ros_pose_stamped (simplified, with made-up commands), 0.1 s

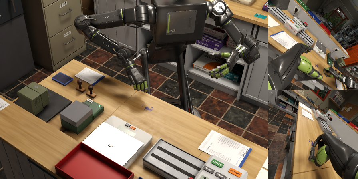R 344 -256 53, 20 17 -96, 91 34 25, 6, tips 18 31 107, 18 60 109, 6 45 64, -10 42 57, -22 42 51. L 455 55 284, -26 -92 -29, -96 21 21, 96, tips 15 12 123, 21 -106 124, 4 -106 125, -13 -107 122, -28 -104 102. Camera 1791 -547 1327, -75 13 -65, 16 99 0
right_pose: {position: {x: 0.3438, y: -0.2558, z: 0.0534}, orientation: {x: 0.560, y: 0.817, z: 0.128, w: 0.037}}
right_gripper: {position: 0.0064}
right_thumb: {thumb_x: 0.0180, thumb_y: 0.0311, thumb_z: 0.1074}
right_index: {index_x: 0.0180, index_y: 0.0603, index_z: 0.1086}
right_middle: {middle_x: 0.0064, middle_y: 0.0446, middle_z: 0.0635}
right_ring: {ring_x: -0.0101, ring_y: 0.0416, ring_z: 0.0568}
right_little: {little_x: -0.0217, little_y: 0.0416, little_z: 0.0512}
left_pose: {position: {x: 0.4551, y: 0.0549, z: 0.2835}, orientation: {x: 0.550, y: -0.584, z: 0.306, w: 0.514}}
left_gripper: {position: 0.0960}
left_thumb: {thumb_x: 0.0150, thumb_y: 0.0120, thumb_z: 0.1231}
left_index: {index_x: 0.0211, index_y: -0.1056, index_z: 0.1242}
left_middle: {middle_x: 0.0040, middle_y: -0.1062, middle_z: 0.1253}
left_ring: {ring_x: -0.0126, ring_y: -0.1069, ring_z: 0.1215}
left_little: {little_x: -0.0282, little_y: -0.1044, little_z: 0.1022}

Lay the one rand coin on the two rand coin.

right_pose: {position: {x: 0.3709, y: -0.2741, z: 0.0813}, orientation: {x: 0.585, y: 0.786, z: 0.191, w: 0.068}}
right_gripper: {position: 0.0000}
right_thumb: {thumb_x: 0.0180, thumb_y: 0.0410, thumb_z: 0.1014}
right_index: {index_x: 0.0200, index_y: 0.0497, index_z: 0.1031}
right_middle: {middle_x: 0.0064, middle_y: 0.0444, middle_z: 0.0636}
right_ring: {ring_x: -0.0104, ring_y: 0.0416, ring_z: 0.0569}
right_little: {little_x: -0.0213, little_y: 0.0416, little_z: 0.0509}
left_pose: {position: {x: 0.4553, y: 0.0551, z: 0.2835}, orientation: {x: 0.549, y: -0.583, z: 0.306, w: 0.514}}
